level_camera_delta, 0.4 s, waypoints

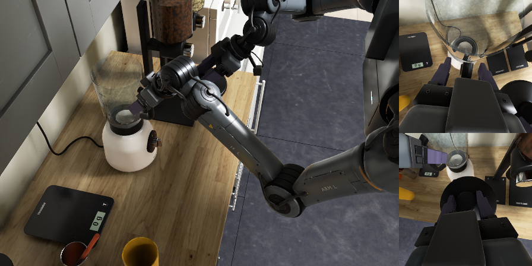R 11 761 871, -71 70 -2, -3 0 100, 51. L -149 776 786, -51 78 37, 58 0 82, 66. Camera 1066, 1 76 66, 100 -1 0

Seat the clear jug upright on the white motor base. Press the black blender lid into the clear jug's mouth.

R484426510500500500491 L514480487500500500500
